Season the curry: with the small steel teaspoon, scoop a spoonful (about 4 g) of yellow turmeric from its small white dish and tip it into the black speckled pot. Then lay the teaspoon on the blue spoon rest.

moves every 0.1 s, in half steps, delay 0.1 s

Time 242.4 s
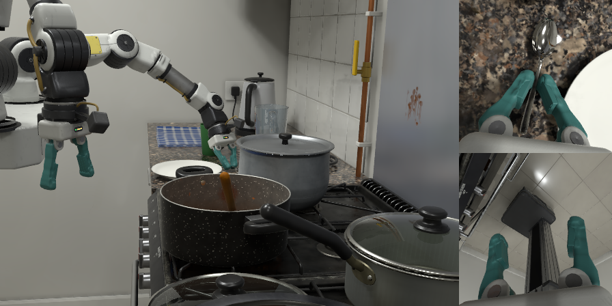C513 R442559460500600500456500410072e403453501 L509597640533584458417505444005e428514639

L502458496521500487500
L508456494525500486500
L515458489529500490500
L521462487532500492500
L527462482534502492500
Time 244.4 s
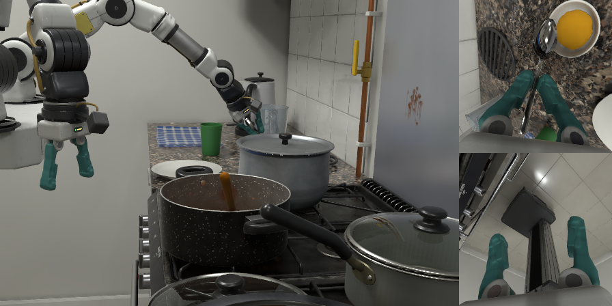C513 R442559459500600500456500410072e403453501 L527569628552582524420557481005e435486600

L498500502
hold
hold
hold
L498502502502500496500
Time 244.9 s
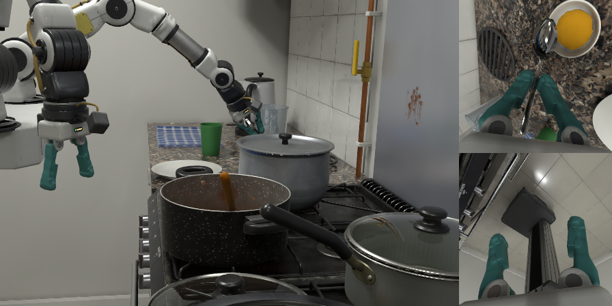C513 R442559459500600500456500410072e403453501 L527570628552582524420557481005e435486600

L500508504506504492500
L504518508513508485500
L507526510519510479500
L509530510523512477500
L509530510523512477500
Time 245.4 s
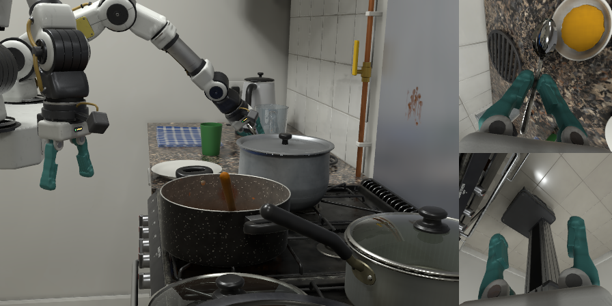C513 R442559459500600500456500410072e403453501 L529575630564571529427569494005e437490594

L506530508519512479500
L502530506517510483500e514548465
L498530502513508489500e510542473
L498528500510506491500
L496524498508506494500
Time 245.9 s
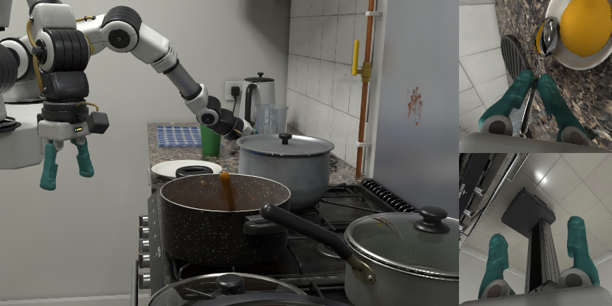C513 R442559459500600500456500410072e403453501 L531584631575558532437577510005e440502585

L494520496506504496500
L492512492502500500500
L489506491498498502500
L487502489494496504500
L485502489490492507500
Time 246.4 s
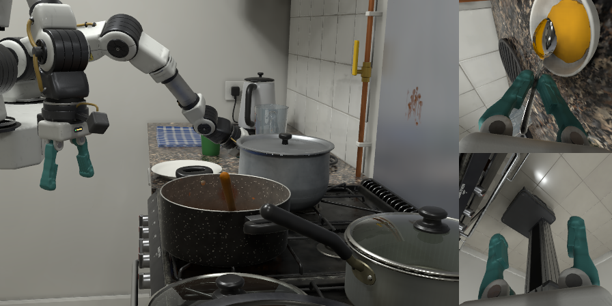C513 R442559459500600500456500410072e403453501 L529587629575557532437577511005e441504582

L485502491487488511500
L485500491485484513500
L486500493485478511500
L486500493483472511500
L488502493485470509500
